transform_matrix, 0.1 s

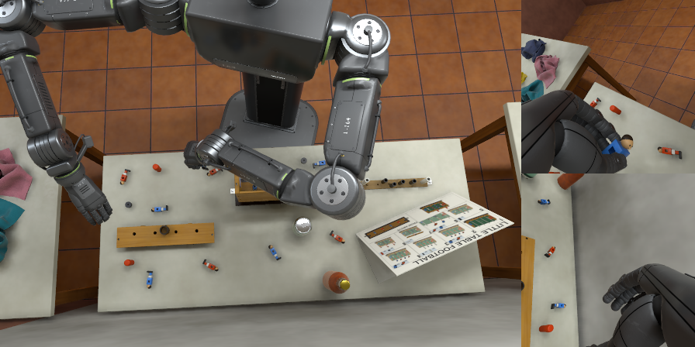R 502 -322 988, 30 -17 -94, 50 87 0, 50, tips 13 8 105, 17 71 106, 3 70 106, -10 71 102, -23 73 91. L 302 -108 918, 2 18 -98, 8 98 18, 9, tips 13 -27 104, 18 -49 106, 3 -49 105, -11 -44 102, -24 -45 92. Base. Camera 528 106 1946, -21 -5 -98, -23 97 0
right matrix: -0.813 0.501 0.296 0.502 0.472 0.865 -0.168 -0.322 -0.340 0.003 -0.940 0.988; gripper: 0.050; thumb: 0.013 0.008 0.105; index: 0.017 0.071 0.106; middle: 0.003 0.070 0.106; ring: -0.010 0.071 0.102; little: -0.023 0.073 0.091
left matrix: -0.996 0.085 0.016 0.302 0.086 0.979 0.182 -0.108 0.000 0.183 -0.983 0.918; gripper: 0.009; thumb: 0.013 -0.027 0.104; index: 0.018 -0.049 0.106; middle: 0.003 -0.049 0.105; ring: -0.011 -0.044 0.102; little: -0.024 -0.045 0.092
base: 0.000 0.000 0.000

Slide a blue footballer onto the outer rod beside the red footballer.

right matrix: -0.814 0.501 0.295 0.503 0.471 0.865 -0.172 -0.319 -0.341 -0.001 -0.940 0.989; gripper: 0.049; index: 0.018 0.071 0.106
left matrix: -0.996 0.084 0.015 0.303 0.086 0.980 0.179 -0.105 0.000 0.180 -0.984 0.918; gripper: 0.000; thumb: 0.012 -0.045 0.097; index: 0.017 -0.036 0.101; middle: 0.003 -0.046 0.104; ring: -0.010 -0.038 0.100
base: 0.000 0.013 0.091
